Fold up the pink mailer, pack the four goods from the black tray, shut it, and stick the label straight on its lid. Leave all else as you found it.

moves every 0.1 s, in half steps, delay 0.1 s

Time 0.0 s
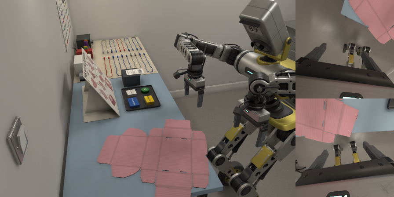C531 R548663505500600500464500593110e543614577 L586655429500600500464500593110e655591412

hold
R500496500 L500496500
R500488500e500486500 L500486500e500486500
R500474500e500472500 L500474500e500472500
R500462500e500462500 L500462500e500462500
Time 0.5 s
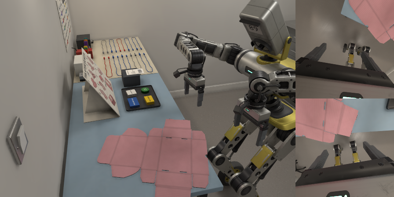C531 R548660505500600500464500593110e543611577 L586652429500600500464500593110e655588412

R500452500e500458500 L500452500e501458502
R500448500e502454499 L500448500e501456502
R500454500e500456500 L500454500e500458500
R500456500e500458500 L500456500e500458500
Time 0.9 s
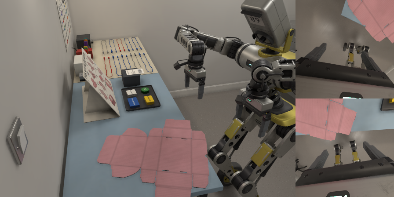C531 R548649505500600500464500593110e544602577 L586641429500600500464500593110e656579412

R500460500e500460500 L500462500e500458500
R500462500e500460500 L500462500e500458500
R500462500e500460500 L500460500e500458500
R500456500e500458500 L500456500e500458500
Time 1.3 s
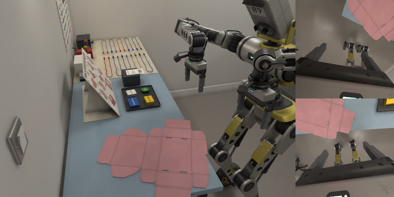C531 R548640505500600500464500593110e544593577 L586632429500600500464500593110e656570412

R500458500e500458500 L500458500e500458500
R500458500e500458500 L500460500e500458500
R500460500e500458500 L500460500e500458500
R500458500e500458500 L500458500e500458500
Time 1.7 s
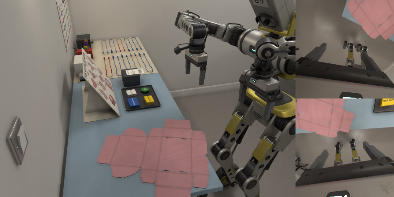C531 R548631505500600500464500593110e544584577 L586623429500600500464500593110e656561412

R500462500e500460500 L500460500e499460498
R500470500e498464501 L500470500e498462497
R500484500e498476501 L500484500e498474497
hold
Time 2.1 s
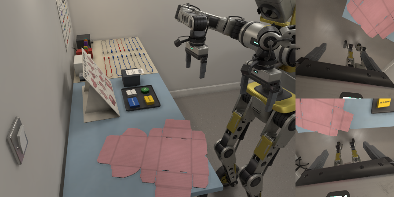C531 R548625505500600500464500593110e543577577 L586617429500600500464500593110e656554412

R500500500
hold
hold
hold
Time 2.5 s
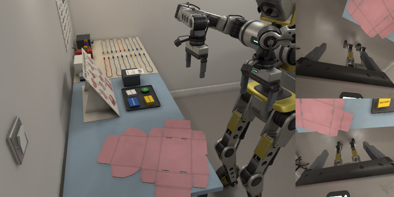C531 R548625505500600500464500593110e543576577 L586617429500600500464500593110e655553412

B503500499
B514500495
B530500490
B544499485
B553499482
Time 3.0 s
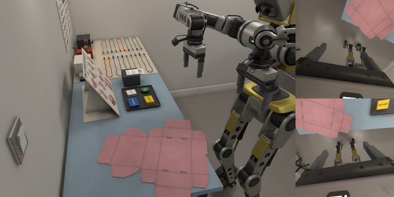C531 R540624505500600500466500594110e534576576 L577617428499600500466500594110e642553408

B555499482
B550500484
B539500487
B524500491
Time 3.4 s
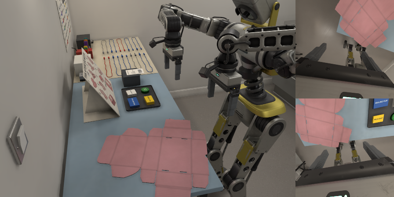C531 R520625502500600500470500595110e520576574 L552617424500600500470500595110e621553402

B509499496
hold
hold
hold
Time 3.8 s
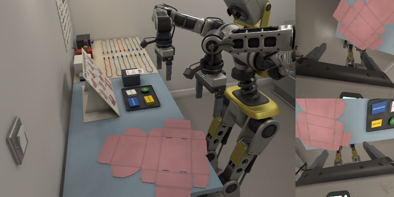C531 R513625502500600500472500596110e515576574 L545617423500600500472500596110e613553400

hold
hold
hold
R476508514487544498494 L527498453508484507494
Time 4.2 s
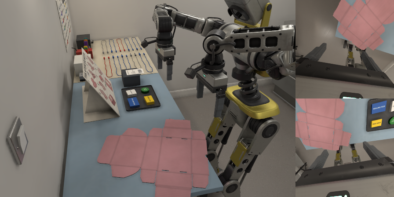C531 R514625502500600500472500596110e515576574 L545617424500600500472500596110e613553400

R452518524476588493487 L553500411516470512487
R447518527471604489500 L563512415522472515500
R449514524471600489493 L554524440524478514493
R455512523474590487500e517514559 L534532467525486511500
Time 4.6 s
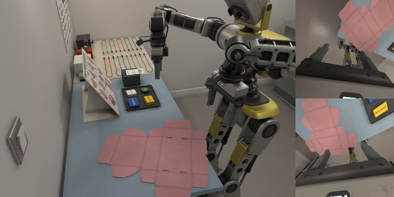C531 R505628507501598483531516594090e517582589 L556618409490599512456485589090e633578390

R464510518475578484500 L518534488522494511500
R467508514474574482494 L511536499521498509494e478680498
R463508516470580480500 L506542510525502509500e485636515
R461504517468588475493 L501546522526508510493e504588520
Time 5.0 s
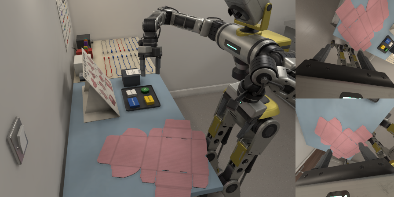C531 R496630510497594465580524555084e520585600 L559625406480594529455465582084e631614389

R463500516463590470500 L490544535526512513500e513544516
R466498512461586467494 L480540543525516511494e512522509
R466496510459582463500 L475534550520520512500
R467494507458580462493 L473528554517524511493
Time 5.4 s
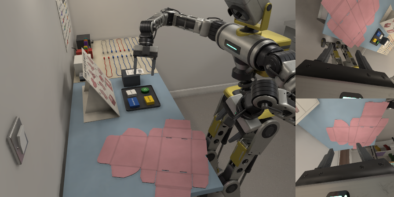C531 R488630514488583445599508489071e526590610 L556634414476585548467447578071e633622391

R471488505456576458500 L471522555515526510500
R474486503455572456496 L470520553510524510496
R475484500452566455500 L472516552508524510500
R482480496449560453500 L473516547502526508500
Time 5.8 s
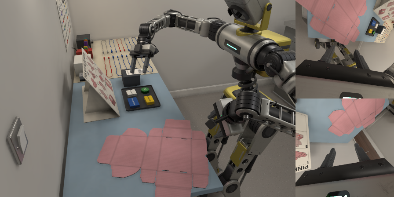C531 R483628514478570432580472446060e529593615 L551639425480578559483438577060e629623391

R494472490446550448500e518508520 L475516537497522506500e470512500
R504466482444540444500 L474520528493518504500e454524507
R505464481444536444500 L476520518489516504500
R499464482444536444500 L475520512486514503500
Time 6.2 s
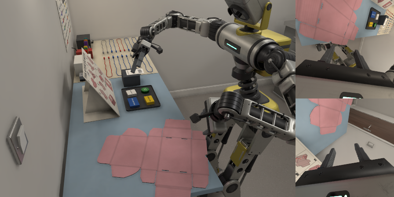C531 R481621512472547416531422446060e534596620 L545643433487579560501440580060e616629392

R492460486446536443500 L478518505484512504500
R490466490449532446500 L480516502486510503500
R490478494465522462500 L487512498489506501500
R493490499481512478500 L494506497494504501500
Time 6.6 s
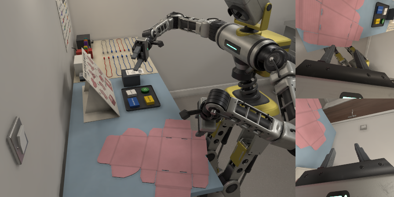C531 R480614509465526410485404478060e535597621 L540647434490585552509449585060e610630393

R496494500489508488500 L496502497496502500500
R497496499490508487500 L496502497496502500500
R495494498490508487500e499482498 L495504498
R495494498490506490500 L495504498497502502500
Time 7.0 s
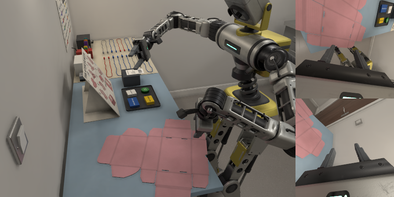C531 R479613509462523410474404487060e535596621 L539648434491586550511451587060e609630393

R495494498490506490500 L496504497497502502500
R497496495490506487500 L496502497497502502500
R497496495490508487500e495436487 L496502497496502500500e497500499
R493496499486512483500e497422483 L493504495494502501500e492500502
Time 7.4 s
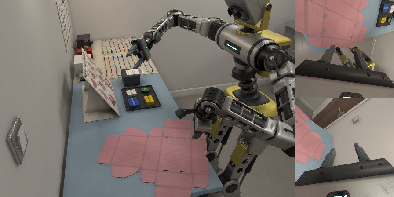C531 R478611508460519410465406496060e534592620 L538648434490587548513454588060e608630394

R487492505479516475500 L491506491492502502500
R484496504478518469500 L489506492492504502500
R483498503477520467500 L488506491490504503500e491490496
R479500500470526457500e490488487 L484508484486504503500e492480490
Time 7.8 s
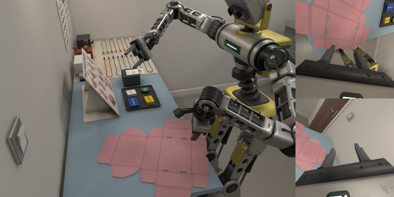C531 R475610509452515413447417515060e533579616 L536650432490590542516459590060e605630394

R477506499464532447500e487508489 L480510477484504504500e490482494
R479518500463534441500e484516488 L477508474485504506500
R481528499464536440500e482510485 L477508471483504507500
R487536498467536441500e480512481 L479508470483502507500
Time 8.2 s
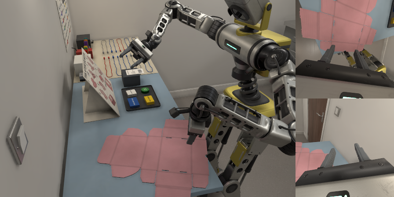C531 R471612508440514421429445544060e531580614 L532651428489593534519469593060e604627393

R495544496470536441500e478504473 L476508470485502506500
R503552494474536441500 L476506470485502506500
R512558489477536442500 L476506470488502507500
R524564486482536443500 L475506468489500509500
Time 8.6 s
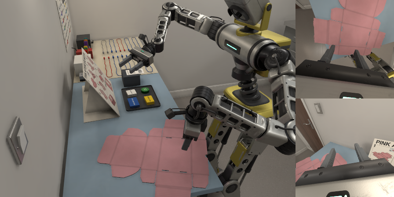C531 R470622507429530436432495573060e525581607 L527653420484596522522482596060e601626393

R536568487488534445500e475492455 L475506468489500509500
R548570487491534448500e475490450 L478506469490500508500
R557572487496534447500e474492446 L478508469492498507500
R570572486501534449500e474494437 L478510469492496507500
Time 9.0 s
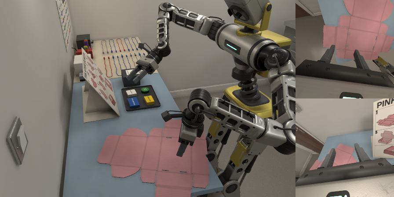C531 R477635505430550449454523586060e521580599 L522654414480597515523490597060e600626393

R581570489508532452500e476498436 L478510469493498508500
R595566493512530456500e477500435 L479510466493496508500
R604560497516528459500e481498428 L481512465496496509500
R611552502523526462500e483502420 L482514464498494508500
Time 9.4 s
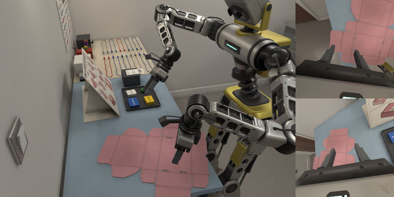C531 R497652503444578471490528595060e515579581 L517657406473596509521496598060e600626393

R618546506526524465500e487504415 L485516460496492509500
R624534513531520469500e493502413 L489518456497492506500
R621524520534516474500e496504415 L494518456497490506500
R579512515524508485500e501504440 L497510470
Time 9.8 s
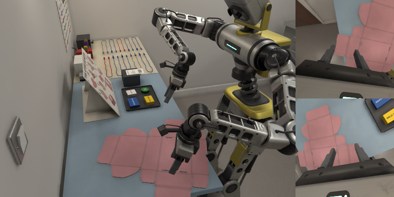C531 R519660504460591493509511599060e514580568 L515660399469595506517499599060e602627393

L499506489
R501502502
hold
hold
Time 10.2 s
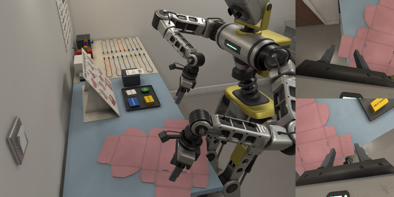C531 R529661507466594504513500599060e514580560 L514662395466594504514500599060e603627393

hold
L501500502501500502500
hold
hold
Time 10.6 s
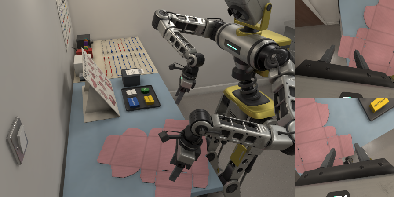C531 R529662507466594504513500599060e514580560 L514662395466594505514500599060e603627393

hold
R497538479498502488500 L504536528498500488500
R493574458497502474500 L507574553497500474500
R490592449497500470500 L505592566496500468500
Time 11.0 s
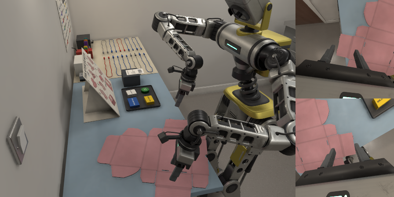C531 R529669502475597504514500599060e512587559 L515669401474597504514500599060e600630395

R491590448494500469500 L505590563494500469500
R494590448494500469500e500572479 L508590564494502469500e474520523
R493588454493500472500e505568476 L508586560495502471500e453532542
R494572469495500482500 L504570537497500481500
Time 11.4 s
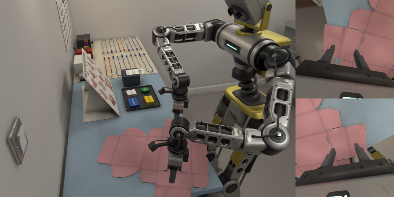C531 R527686493495600501514499599060e512599555 L516686413494600500514500599060e592634400

R499554489 L503554517
R502538499 L502538499
R502528499 L500528500500500500500
R499514498 L500514500
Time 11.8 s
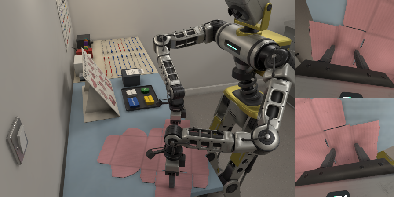C531 R527698490500600500514500599060e514609553 L517698416500600500514500599060e588640406

R500506500
hold
hold
R492506507500496500500 L498506505500496500500
R483506514500494500500 L500506512500494500500
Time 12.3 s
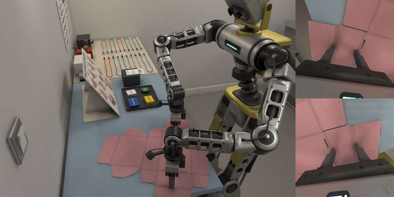C531 R527698490500600500514500599060e514609552 L517698416500600500514500599060e588640406

R471506525500490500500 L503506521500490500500
R463506532500486500500 L505506529500486500500
R455506539501482502500 L505506534500482500500
R452506541501480502500 L507506537500480500500
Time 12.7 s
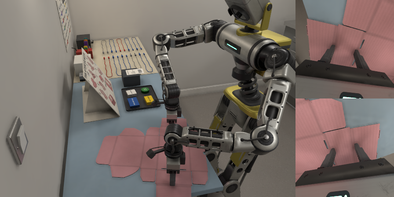C531 R520698496500600500504500600060e512608559 L517698421500600500503500600060e588642408

R452504541500480500500e496488534 L505506538500480500500
R451504539500480500500 L506506540500480500500
R453504535500480500500 L506506540500480500500
R457504533500482500500 L507506537499482498500
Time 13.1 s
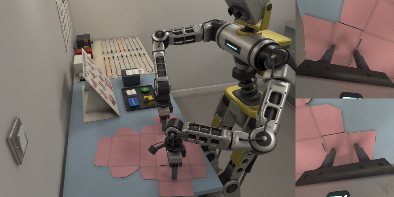C531 R510698504500600500489500599060e512606566 L518698429499600500489500599060e588644410

R463504528501486502500 L504506532499486498500
R470504521501488502500 L504506528502488499500
R480504513500492500500 L504506520502492499500
R487502510500496500500 L502504512500496500500
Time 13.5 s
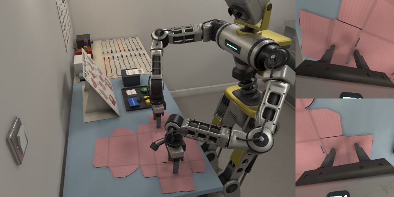C531 R504698508500600500480500598060e512606569 L519698434500600500480500598061e588646412

R495492503 L501492506
R498478505 L502478495
R500462530497498499500 L508462466503504501500
R499456560495494498500e507464570 L521456438504508500500
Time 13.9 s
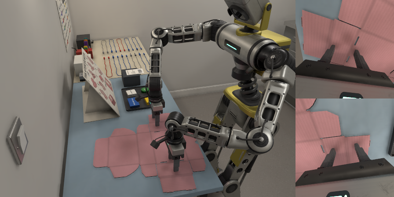C531 R503695510500600500479500598060e512605571 L520695434500600500480500598060e588646412

R497472586493488499500e517468596 L530472417507510501500
R499492592492486498500e525484598 L534492413508512502500
R500502562 L523502442505510502500
R500500521497498499500 L508500477503504501500
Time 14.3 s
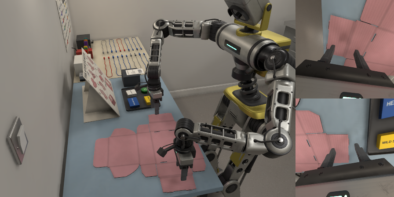C531 R503690527501600495472506596060e515599589 L526690417499600505487495599060e596641403

hold
hold
R531506483502512499500 L489504476500510500500
R558512468502520499500 L478510457500520500500
